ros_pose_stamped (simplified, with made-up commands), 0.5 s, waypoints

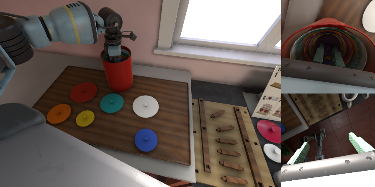R 328 -302 317, 0 0 -100, 1 -100 0, 110. L 612 336 133, 0 0 -100, -86 -50 0, 21. Base. Head 24 52. Camera 200 31 544, 56 25 -79, 41 -91 0
right_pose: {position: {x: 0.3278, y: -0.3018, z: 0.3166}, orientation: {x: -1.000, y: -0.004, z: -0.002, w: 0.000}}
right_gripper: {position: 0.1100}
left_pose: {position: {x: 0.6122, y: 0.3363, z: 0.1330}, orientation: {x: 0.867, y: -0.499, z: -0.001, w: 0.001}}
left_gripper: {position: 0.0215}
base: {forward: 0.0000, left: 0.0000, turn_left: 0.000}
head: {pan: 0.419, tilt: 0.905}

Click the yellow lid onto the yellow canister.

right_pose: {position: {x: 0.3277, y: -0.3018, z: 0.3167}, orientation: {x: -1.000, y: -0.004, z: -0.002, w: 0.001}}
left_pose: {position: {x: 0.6058, y: 0.3371, z: 0.2215}, orientation: {x: 0.867, y: -0.499, z: -0.001, w: 0.001}}
head: {pan: 0.419, tilt: 0.903}
